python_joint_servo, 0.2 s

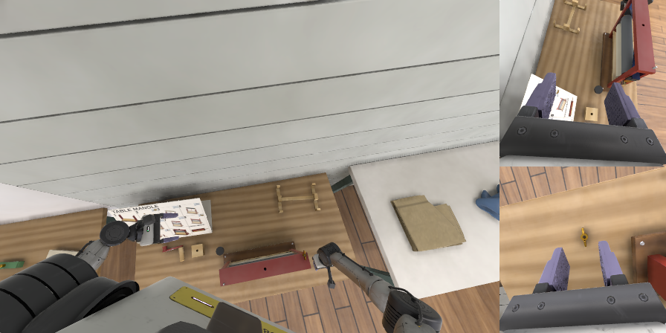R joints 23 36 -95 59 57 -51 15, 209 -363 86, -34 -19 -92, -49 87 0, 44. L joints -59 28 17 126 91 -51 92, 146 292 410, 41 -71 -57, -86 -50 0, 70. Torso joints 718. Base. Camera 213 19 1102, 34 13 -93, 35 -94 0
right.servo_j([0.408, 0.628, -1.661, 1.031, 0.993, -0.887, 0.259])
right.gripper.move(0.044)
left.servo_j([-1.030, 0.485, 0.305, 2.203, 1.593, -0.899, 1.606])
left.gripper.move(0.070)
torso.move(0.718)
base.move(0.000, 0.000, 0.000)

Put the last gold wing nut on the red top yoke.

right.servo_j([0.365, 0.651, -1.653, 1.032, 0.920, -0.719, 0.296])
left.servo_j([-1.029, 0.484, 0.305, 2.202, 1.593, -0.899, 1.605])
